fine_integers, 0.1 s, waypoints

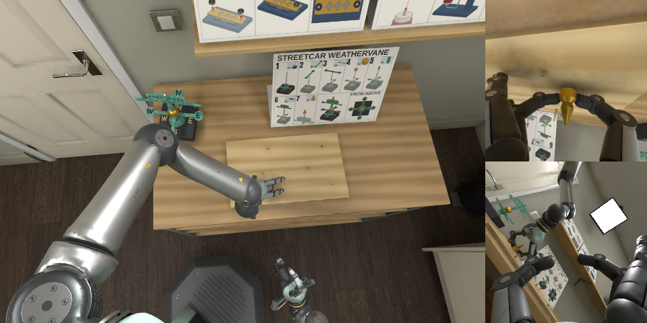R 388 -58 949, 36 69 62, -7 -65 76, 32, tips 0 -26 129, 23 102 129, 0 24 131, -23 103 129. L 552 196 885, 49 20 -85, -54 84 -11, 19, tips 0 21 128, 23 -91 138, 0 -15 130, -23 -91 138. Base. Camera 335 71 1960, 21 19 -96, 66 -75 -1
38803,-5753,94898,4467,11951,26364,3185,0,-2581,12882,2303,10225,12912,0,2374,13070,-2303,10265,12919,55216,19616,88516,-7654,24727,650,1853,0,2117,12826,2303,-9129,13794,0,-1506,12956,-2303,-9120,13802,0,0,0

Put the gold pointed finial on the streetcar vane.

38825,-5794,94886,4468,11964,26355,3238,0,-2596,12890,2303,10257,12884,0,2386,13062,-2303,10159,12992,55215,19694,91321,-7618,24773,743,433,0,1196,12413,2303,-8017,14434,0,-92,12288,-2303,-8007,14443,-13,52,-11
